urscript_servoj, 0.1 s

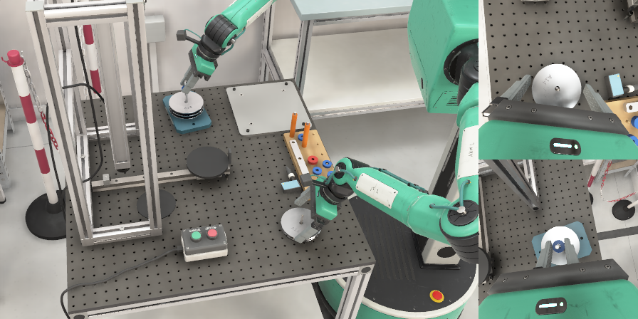R joints 79 25 -90 78 -121 62 48, 773 -92 111, 48 10 -87, 21 -98 0, 25. L joints 80 75 -119 132 27 -53 -101, 451 337 29, 50 -3 -87, -6 -100 0, 110. Torso joints 642. Base. Camera 651 1314 1231, -2 -70 -71, -100 -1 4
servoj([1.3768, 0.4302, -1.5723, 1.3565, -2.1113, 1.0793, 0.8397]) # right
rq_move(197) # right
servoj([1.3921, 1.3091, -2.0745, 2.3006, 0.4658, -0.9335, -1.7629]) # left
rq_move(0) # left
set_torso([0.642])
set_base([0.000, 0.000, 0.0000])

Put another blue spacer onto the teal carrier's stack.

servoj([1.3378, 0.4201, -1.5831, 1.3304, -2.1430, 1.0407, 0.8453]) # right
rq_move(213) # right
servoj([1.3903, 1.3093, -2.0748, 2.3006, 0.4639, -0.9333, -1.7615]) # left
